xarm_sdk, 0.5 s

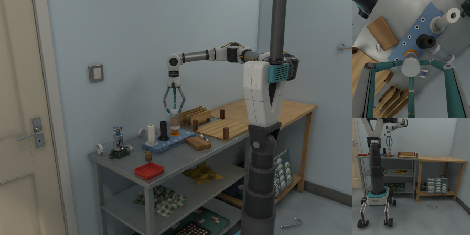R 622 -63 995, 1 -1 -100, 98 20 1, 52, tips 0 -34 199, 28 16 199, -27 16 199. Base. Camera -604 1181 1506, 66 -68 -30, -72 -69 -1
arm.set_servo_cartesian([621.5, -63.4, 995.4, 179.6, 0.7, 101.6])
arm.set_gripper_position(254)
arm.move_thumb(0.0, -33.9, 198.8)
arm.move_index(28.0, 16.2, 198.9)
arm.move_middle(-26.9, 16.1, 198.8)
base.move(0.0, 0.0, 0.0)

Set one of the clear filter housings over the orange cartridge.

arm.set_servo_cartesian([621.8, -63.2, 962.8, 179.6, 0.7, 101.6])
arm.set_gripper_position(183)
arm.move_thumb(0.0, -22.9, 196.7)
arm.move_index(13.6, 6.6, 194.8)
arm.move_middle(-13.9, 8.5, 195.5)
